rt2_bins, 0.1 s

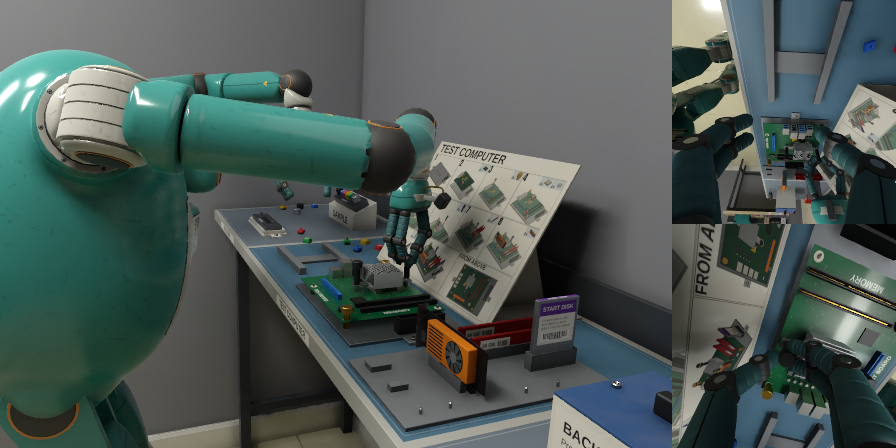R 528 -73 926, 0 0 -100, -92 -39 0, 7, tips 0 -12 145, 12 11 146, -12 12 146. L 408 166 1013, 0 -38 -93, 100 0 0, 68, tips 0 43 145, 12 -42 147, -12 -42 147. Base. Camera 45 -966 1223, 35 91 -23, 94 -35 2

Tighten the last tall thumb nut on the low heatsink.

0 128 128 128 128 128 88 255 128 127 128 128 126 127 128 127 128 128 128 128 128 128 128 117 128 128 128 128 128 128 128 128 128 128 128 128
